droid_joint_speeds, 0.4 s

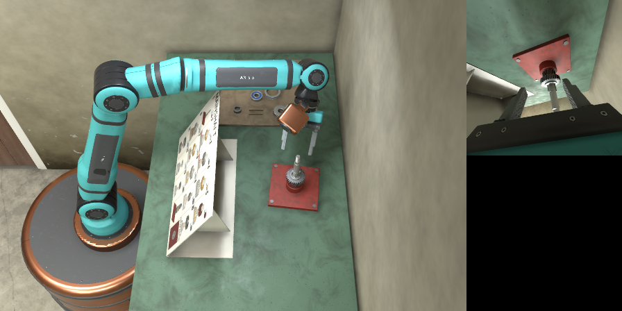R joints -10 15 85 -35 96 115, 762 -7 120, -15 -61 -78, 97 -23 0, 71. Base. Camera 653 -892 1399, -5 55 -83, 100 4 -4

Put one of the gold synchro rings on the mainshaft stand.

[-0.18, -0.17, 0.24, -0.09, -0.35, -0.35, 0.35, 0.000, 0.000, 0.000]
